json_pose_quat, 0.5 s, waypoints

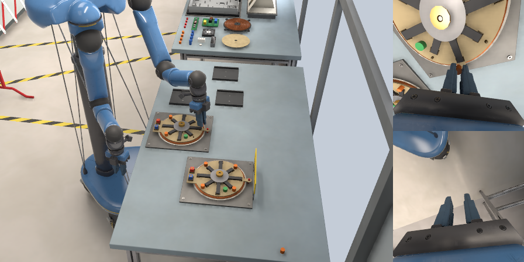R 279 -405 778, 0 0 -100, 100 7 0, 27. L 553 -105 927, 14 -9 -99, 21 98 -6, 13. Base. Camera 1148 -1502 2174, -31 69 -65, 91 41 0
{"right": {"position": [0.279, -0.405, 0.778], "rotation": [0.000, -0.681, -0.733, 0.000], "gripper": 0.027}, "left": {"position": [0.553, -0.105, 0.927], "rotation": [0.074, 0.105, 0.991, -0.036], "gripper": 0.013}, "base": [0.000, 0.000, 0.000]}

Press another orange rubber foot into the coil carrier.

{"left": {"position": [0.542, -0.170, 0.918], "rotation": [0.001, 0.108, 0.994, 0.002], "gripper": 0.000}}
